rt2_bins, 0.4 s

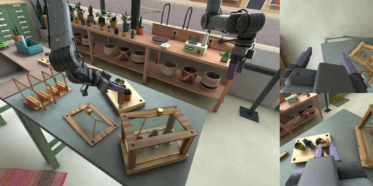R 229 -333 177, -14 80 -59, 99 17 -1, 23. L 421 159 296, 15 6 -99, 35 -94 0, 94. Base. Camera 801 -482 607, -72 33 -61, 37 93 8

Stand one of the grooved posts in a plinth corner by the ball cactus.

0 127 129 118 124 128 127 255 128 128 128 128 128 128 0 128 128 128
